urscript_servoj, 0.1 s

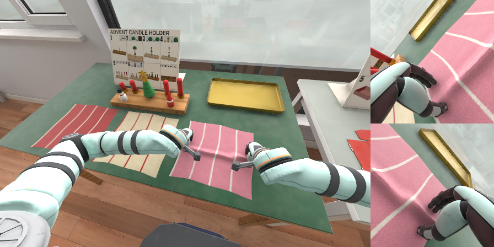R joints 64 52 -67 129 63 -111 126, 458 -119 12, 0 0 -100, 100 -4 0, 37, tips 13 16 104, 18 64 105, 3 65 105. L joints 55 48 -56 127 60 -110 111, 468 113 12, 0 0 -100, -100 5 0, 39, tips 13 -15 104, 18 -65 105, 4 -69 105. Torso joints 158. Base. Head 15 38. Camera 199 22 503, 59 21 -78, 25 -97 -6
servoj([1.1101, 0.9069, -1.1618, 2.2586, 1.1041, -1.9432, 2.1921]) # right
rq_move(139) # right
set_thumb([0.013, 0.016, 0.104]) # right
set_index([0.018, 0.064, 0.105]) # right
set_middle([0.003, 0.065, 0.105]) # right
servoj([0.9579, 0.8396, -0.9719, 2.2230, 1.0495, -1.9209, 1.9360]) # left
rq_move(130) # left
set_thumb([0.013, -0.015, 0.104]) # left
set_index([0.018, -0.065, 0.105]) # left
set_middle([0.004, -0.069, 0.105]) # left
set_torso([0.158])
set_base([0.000, 0.000, 0.0000])
set_head([0.2629, 0.6619])

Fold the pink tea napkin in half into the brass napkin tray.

servoj([1.1080, 0.9082, -1.1622, 2.2567, 1.1020, -1.9380, 2.1888]) # right
rq_move(105) # right
set_thumb([0.013, 0.009, 0.105]) # right
set_index([0.018, 0.068, 0.105]) # right
set_middle([0.003, 0.070, 0.106]) # right
servoj([0.9572, 0.8389, -0.9724, 2.2198, 1.0496, -1.9186, 1.9349]) # left
rq_move(194) # left
set_thumb([0.013, -0.028, 0.102]) # left
set_index([0.018, -0.057, 0.104]) # left
set_middle([0.004, -0.064, 0.104]) # left
set_base([0.000, 0.000, -0.0001])
set_head([0.2650, 0.6620])
